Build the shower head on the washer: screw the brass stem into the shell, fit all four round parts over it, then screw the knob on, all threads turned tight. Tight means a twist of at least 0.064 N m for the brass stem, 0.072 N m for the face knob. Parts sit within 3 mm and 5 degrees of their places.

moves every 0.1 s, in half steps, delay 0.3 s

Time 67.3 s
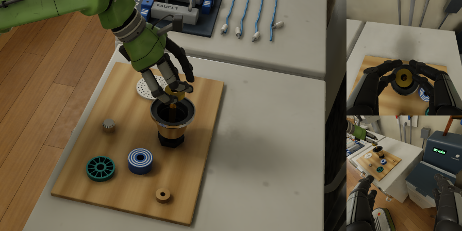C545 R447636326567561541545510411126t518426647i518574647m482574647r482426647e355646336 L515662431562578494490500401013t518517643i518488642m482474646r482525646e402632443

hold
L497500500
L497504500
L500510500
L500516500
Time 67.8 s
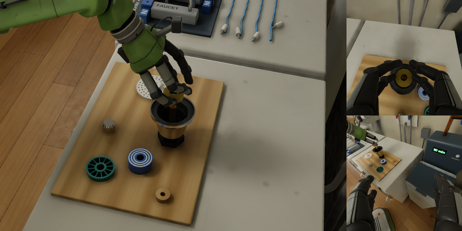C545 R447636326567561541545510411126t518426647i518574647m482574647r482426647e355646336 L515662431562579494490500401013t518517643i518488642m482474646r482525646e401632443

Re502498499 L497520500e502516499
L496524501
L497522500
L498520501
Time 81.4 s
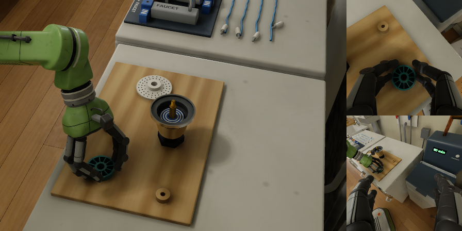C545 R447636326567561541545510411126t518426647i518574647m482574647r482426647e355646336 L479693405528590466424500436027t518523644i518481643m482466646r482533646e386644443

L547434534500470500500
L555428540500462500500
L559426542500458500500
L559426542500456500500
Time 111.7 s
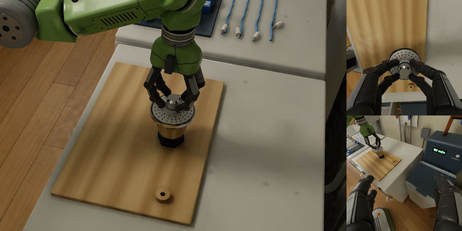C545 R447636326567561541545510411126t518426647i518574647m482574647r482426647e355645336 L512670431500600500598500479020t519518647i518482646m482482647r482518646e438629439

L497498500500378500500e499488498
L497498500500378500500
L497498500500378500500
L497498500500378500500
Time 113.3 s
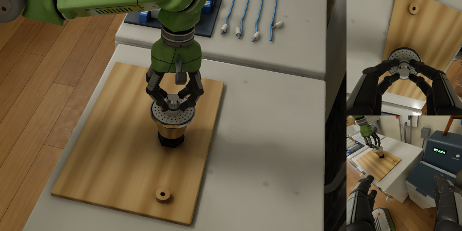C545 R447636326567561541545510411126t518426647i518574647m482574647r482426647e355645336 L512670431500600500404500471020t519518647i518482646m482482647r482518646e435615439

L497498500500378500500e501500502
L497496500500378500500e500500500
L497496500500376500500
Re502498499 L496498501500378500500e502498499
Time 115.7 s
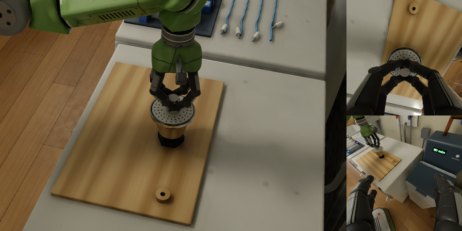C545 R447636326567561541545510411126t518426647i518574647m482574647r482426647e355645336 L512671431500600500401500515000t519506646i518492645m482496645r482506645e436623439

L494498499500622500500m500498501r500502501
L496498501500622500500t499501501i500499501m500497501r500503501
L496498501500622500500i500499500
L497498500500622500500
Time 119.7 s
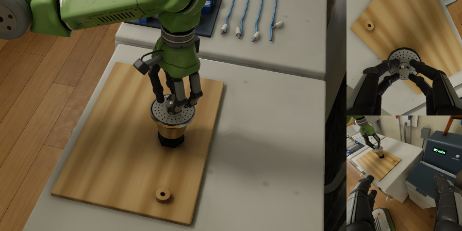C545 R447636326567561541545510411126t518426647i518574647m482574647r482426647e355645336 L512671431500600501425500566021t518519647i518482647m482482647r482518647e436623439

L496498501500380500500
L497496500499378498500
L497496500499380498500
L497498500499380498500e500484500
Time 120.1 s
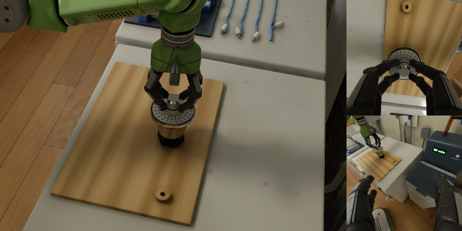C545 R447636326567561541545510411126t518426647i518574647m482574647r482426647e355645336 L512671431500600501401500485021t518519647i518482647m482482647r482518647e435619439

L497498500500380500500e500496500
L496498501500378500500e502502499
L497498500500378500500e502500499
L497498500500380500500
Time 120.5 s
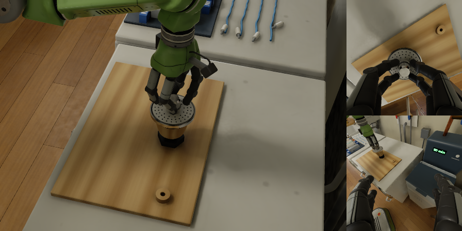C545 R447636326567561541545510411126t518426647i518574647m482574647r482426647e355645336 L512671431500600500439500421021t518519647i518482647m482482647r482518647e435616439

L497498500500386500500t500497500i500503500m500503500r500496500e500496500
L497496500500428497500t500494500i500505500m500505500r500494500
Li500505500m500505500
L497496500500498500500t500494500i500505500m500505500r500494500
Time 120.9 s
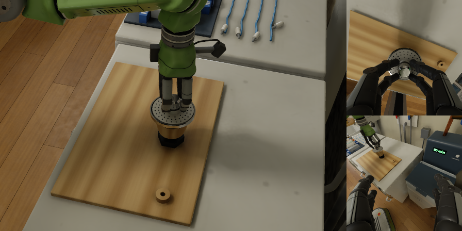C545 R447636326567561541545510411126t518426647i518574647m482574647r482426647e355645336 L512671431500600500530500405020t518518647i518482647m482482647r482518647e435615439

Lt500499499i500501499m500501499r500498499
Lt500495498i500507498m500507498r500492497
L497498500500510500500t500492496i500512495m500512495r500487494
L497498500500550500500t500493498i500509497m500509497r500490496
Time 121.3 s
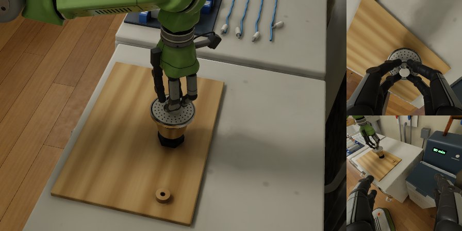C545 R447636326567561541545510411126t518426647i518574647m482574647r482426647e355646336 L512671431500600500541500409008t518511647i518487647m482487647r482512647e435615439

L497496500500594500500t500496499i500505498m500505498r500494498
L496496501500616500500t500496499i500505498m500506498r500494498
L497498500500620500500t500495498i500507497m500507497r500492497
L497498500502622499500t500494497i500509496m500509496r500490495
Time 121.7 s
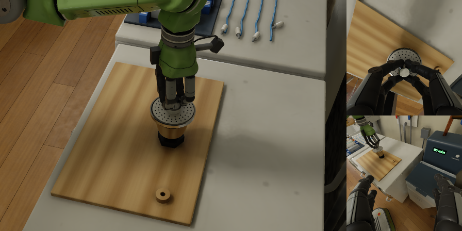C545 R447636326567561541545510411126t518426647i518574647m482574647r482426647e355646336 L512671431500600500508500400000t519508645i518493645m482492645r482507645e435617439

L497496500500622500500t500493497i500510496m500509496r500489495
L497498500500622500500t499492497i500511495m500511495r500488495
L497498500500622500500t499493497
L497496500500624500500i500510496m500510496r500489495
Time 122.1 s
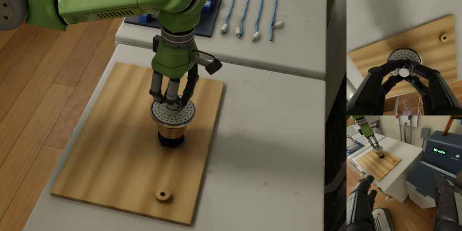C545 R447636326567561541545510411126t518426647i518574647m482574647r482426647e355646336 L512671431501600500437501423000t519507645i518493645m482493645r482506645e435619439

L496496501500622500500t499495498i500508497m500508497r500492496
L497498500500622500500t499497499i500506498m500506498r500494498
L497498500502622499500t500498499i500504498m500505498r500496498
L497498500502622499500t500499499i500503499m500503499r500497499
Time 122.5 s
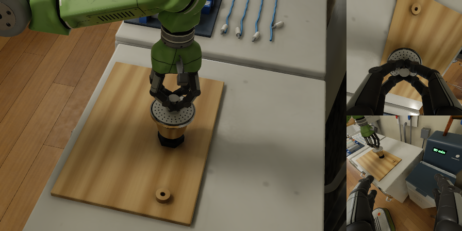C545 R447636326567561541545510411126t518426647i518574647m482574647r482426647e355646336 L512671431500600500401500511000t519506645i518493645m482493645r482506645e436624439

L496498498501622502500t500499500i500502500m500502500r500498500
L496498501501622502500t499500500i500501500m500501500
L496498501500622500500
L496498501500620500500i500501500m500501500r500498499
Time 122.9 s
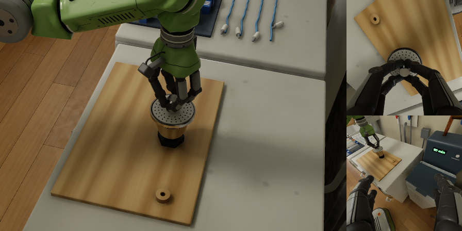C545 R447636326567561541545510411126t518426647i518574647m482574647r482426647e355646336 L512671431501600500436501577000t519507645i518493645m482492645r482507646e436626439

L497498500500622500500i500501500m500500499r500499499
L497500500500622500500i500499500
L496500501502622499500t500500501m500500499r500499500
L496498501502622499500m500500501r500500501
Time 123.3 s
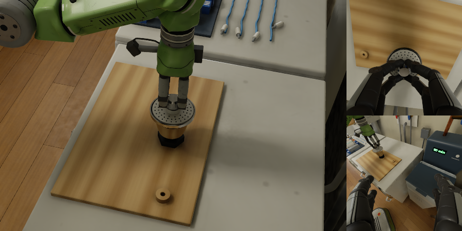C545 R447636326567561541545510411126t518426647i518574647m482574647r482426647e355646336 L512671431500600500529500596000t519508646i518492646m482492646r482507646e437629439

L496498498501622502500i500502499m500501500r500499500
L497500500501622502500t500500499
L496500501500622500500i500501500r500499499
L496498501500622500500m500500501
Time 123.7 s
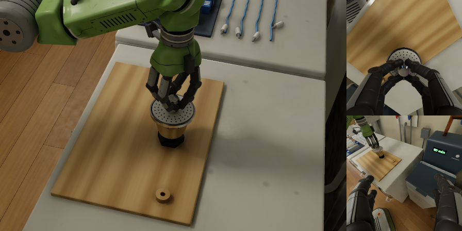C545 R447636326567561541545510411126t518426647i518574647m482574647r482426647e355646336 L512671431501600500587499548001t519508647i518491646m482491646r482508647e438631439

L496498501500622500500t499500500
L497498500500622500500t499499500i500502499m500502499r500497499
L497498500500614500500
L496498501502576499500t500501500i500500499m500499499r500500499
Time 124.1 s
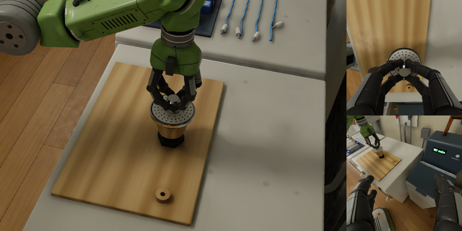C545 R447636326567561541545510411126t518426647i518574647m482574647r482426647e355646336 L512671431500600500588500453001t519508646i518491646m482491647r482508646e439633439

L496498501499532498500t500506500i500494500m500494500r500506500
Lt500509501i500491501m500491501r500510501
L496496501500500500500t500509501i500491501m500492501r500510501
L497496500i500495501
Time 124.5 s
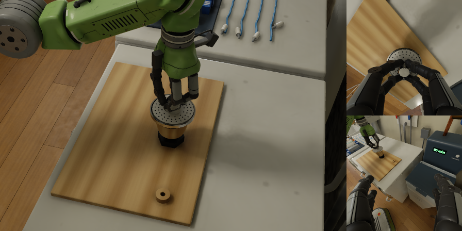C545 R447636326567561541545510411126t518426647i518574647m482574647r482426647e355646336 L512671431500600501551500414002t518509646i518491646m482491646r482508646e439634439

Lt500502500r500503500
hold
Lr500499500
hold
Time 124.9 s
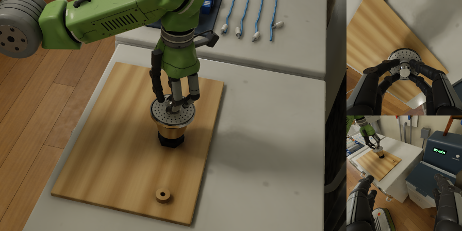C545 R447636326567561541545510411126t518426647i518574647m482574647r482426647e355646336 L512671432500600500550500413020t518518647i518482647m482482647r482519647e439634439

L494498499500476500500
L494498499500432500500
L496498498500400500500
L497496500500388500500
L497496500500386500500
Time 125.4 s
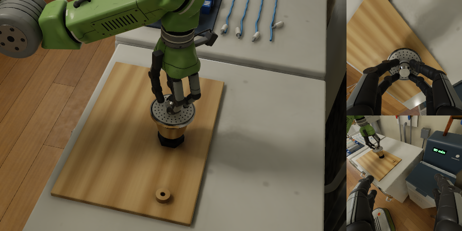C545 R447636326567561541545510411126t518426647i518574647m482574647r482426647e355646336 L512671431500600500560500420020t518518647i518482647m482482647r482518647e439634439

L496498501500386500500
L497498500502388499500
L497498500502388499500
L496496498499388498500e499492498
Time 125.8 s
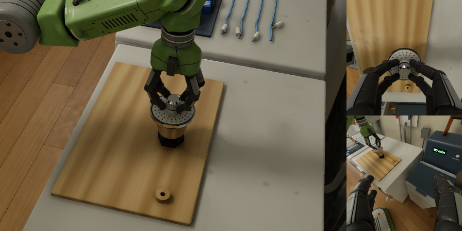C545 R447636326567561541545510411126t518426647i518574647m482574647r482426647e355646336 L512671431500600500600500498020t518518647i518482647m482482647r482518647e438631439

L496496498499386498500
L497496500500386500500
L497498500500386500500
L496498501500388500500
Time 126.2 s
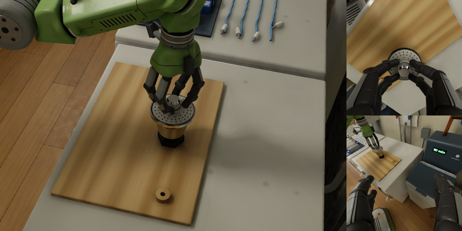C545 R447636326567561541545510411126t518426647i518574647m482574647r482426647e355646336 L512671431500600500577500564020t518518647i518482647m482482647r482518647e438630439

L497498500500388500500
L497496500500388500500e500486500
L497498500499386498500
L497498500499412498500t500495500i500505500m500505500r500495500
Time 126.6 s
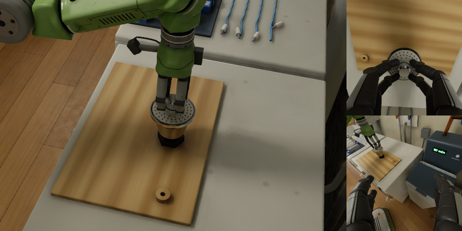C545 R447636326567561541545510411126t518426647i518574647m482574647r482426647e355646336 L512671431500600500506500600020t518518647i518482647m482482647r482518647e437626439

L497498500500458500500
L497496500t500495500i500505500m500505500r500495500
Lt500495500i500506500m500506500r500494500
Lt500495500i500505500m500505500r500494500
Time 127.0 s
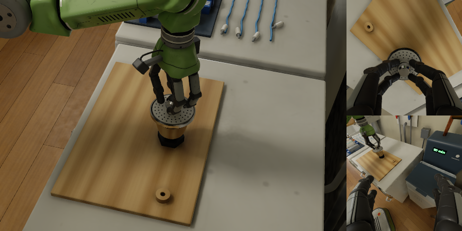C545 R447636326567561541545510411126t518426647i518574647m482574647r482426647e355646336 L512671431500600500440500580014t518515647i518485647m482485647r482515647e436623439

Lt500495500i500506500m500506500r500494500
L497498500500526500500i500506500m500506500r500494500
L497498500500570500500t500498499i500502499m500503499r500497499
L497500500500602500500t500495497i500508496m500508496r500492496
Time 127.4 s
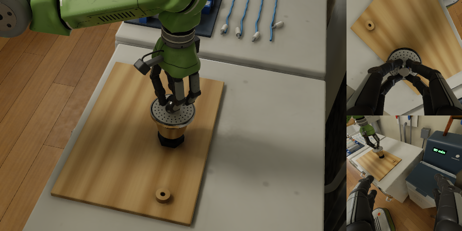C545 R447636326567561541545510411126t518426647i518574647m482574647r482426647e355646336 L512671431500600500440500580003t518510647i518490647m482490647r482509647e436623439

L496500501500614500500t500491495i500514492m500513493r500486492
L497498500500616500500t500489495i500517492m500516492r500483491
Re502498499 L496498501500616500500e506522498
L494496499500616500500
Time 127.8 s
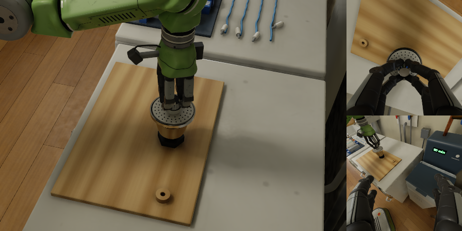C545 R447636326567561541545510411126t518426647i518574647m482574647r482426647e355646336 L512671431500600500499500600000t519507646i518493646m482494646r482507646e437626439

L496498501500616500500t499491496
L497498500500606500500
L497498500500590500500i500515492r500484492
L497498500500578500500
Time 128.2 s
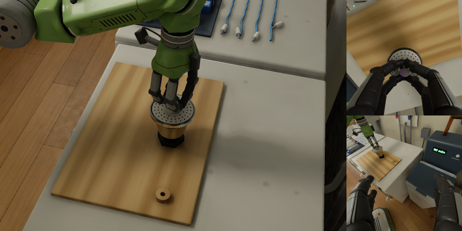C545 R447636326567561541545510411126t518426647i518574647m482574647r482426647e355646336 L512671431500600500566500575000t519505645i518494646m482494646r482506646e437629439

L497498500500572500500t499494497i500511495m500510495r500489495
L496498501502572499500
L497498500502572499500t499495498
L497496500500572500500r500488495
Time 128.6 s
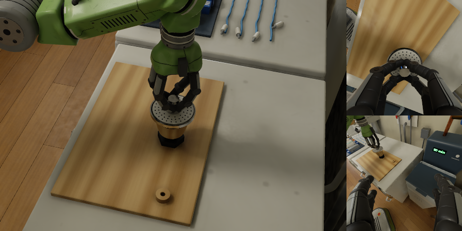C545 R447636326567561541545510411126t518426647i518574647m482574647r482426647e355646336 L512671431500600500599500514000t519505645i518493646m482494646r482507646e438631439

L497496500500572500500
L496496501499572498500t499494498m500507497r500489495
L496496501500574500500t499494497i500513494m500509496r500487494
L497496500500574500500t499494497i500515493m500510495r500485493
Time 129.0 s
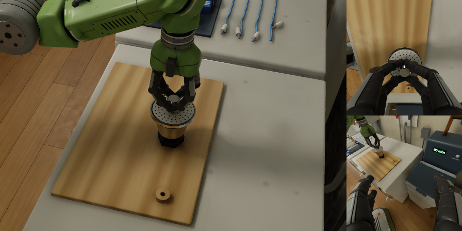C545 R447636326567561541545510411126t518426647i518574647m482574647r482426647e355646336 L512672431500600501593500463000t519503645i518494646m482498644r482505646e438633439

L497496500500574500500t499494497i500516493m500511495r500484493
L497496500500558500500i500517492r500483492
L497496500500532500500i500518491
L497498500500512500500t499497498i500516492m500507496r500484491
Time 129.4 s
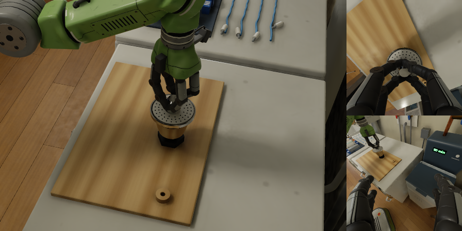C545 R447636326567561541545510411126t518426647i518574647m482574647r482426647e355646336 L512671431500600500562500421000t520501644i518492647m482500644r482507647e439634439

L497498500500504500500t499507501i500504497m500495500r500495496
L497498500500502500500t499518502i500490499m500482502r500509498
Lt499520502i500485499m500479502r500514499
Lt499518501i500485500m500479502r500514500
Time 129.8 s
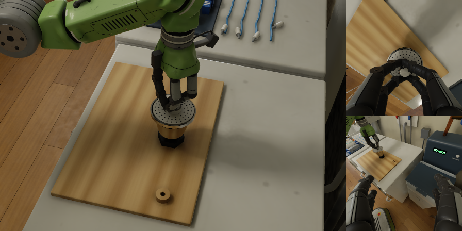C545 R447636326567561541545510411126t518426647i518574647m482574647r482426647e355646336 L512671431500600500550500413000t520503644i518492647m482498644r482509648e439634439

Lt499508501m500488501
Lt499502500i500497500m500496500
Lt500499500
Lm500501500
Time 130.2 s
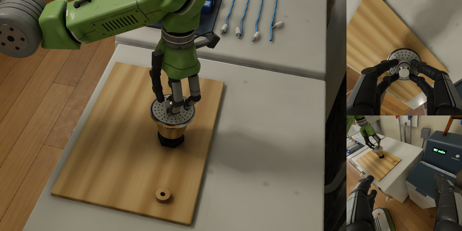C545 R447636326567561541545510411126t518426647i518574647m482574647r482426647e355646336 L512671431500600500549500413029t519523646i518478646m482478646r482521646e439634439

Lt500499500
hold
Re495490504 L497494500
L497488500
L493476501t500506500i500494500m500494500r500506500
L490466501t500510500i500490500m500490500r500510500
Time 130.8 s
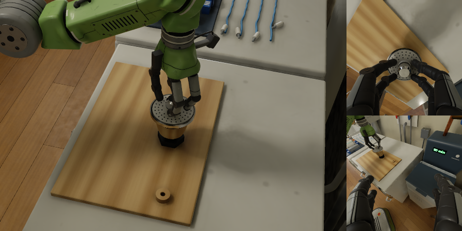C545 R447636326567561541545510411126t518426647i518574647m482574647r482426647e355645336 L512671431500600500549500413030t518523646i518477646m482476646r482523646e439634439

L483454501m500491500
L470452502
L454450504
L437448506
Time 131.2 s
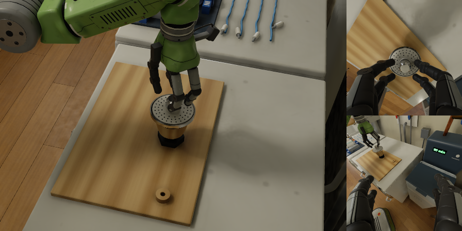C545 R447636326567562541545510411126t518426647i518574647m482574647r482426647e354644336 L511666432500600500549500413044t518530647i518470646m482470646r482530647e439631439

L428448508
L430454506
L437460506
L454470504
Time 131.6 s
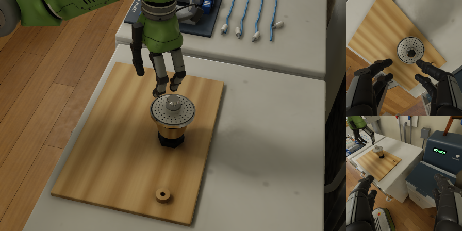C545 R447636326567561541546510411126t518426647i518574647m482574647r482426647e354644336 L500655433501600500549500413050t518533646i518467646m482467646r482533646e427621440

L471482503
hold
L496496501
hold
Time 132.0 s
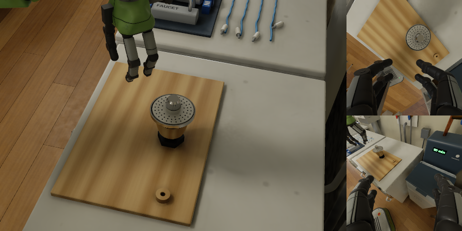C545 R447636326567561541545510411126t518426647i518574647m482574647r482426647e354644336 L490649434501600500549500413050t518533646i518467646m482467646r482533646e418615441

hold
hold
hold
hold
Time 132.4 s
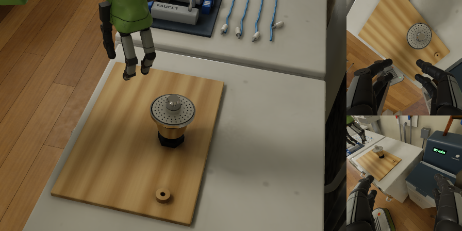C545 R447636326567561541545510411126t518426647i518574647m482574647r482426647e354644336 L489649434500600500549500413050t518533646i518467646m482467646r482533646e418614441

hold
hold
hold
hold
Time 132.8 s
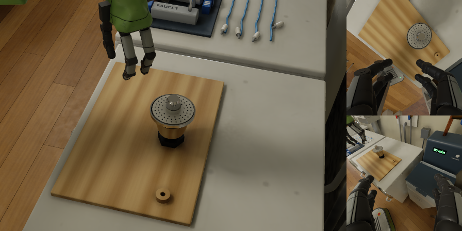C545 R447636326567561541545510411126t518426647i518574647m482574647r482426647e354644336 L489649434500600500549500413050t518533646i518467646m482467646r482533646e418614441

hold
hold
hold
hold
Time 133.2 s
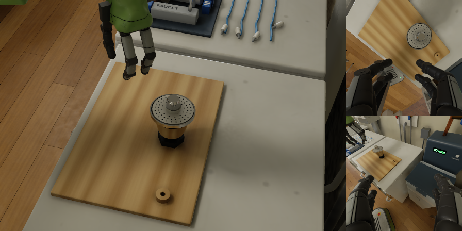C545 R447636326567561541545510411126t518426647i518574647m482574647r482426647e354644336 L489649434500600500549500413050t518533646i518467646m482467646r482533646e418614441

done
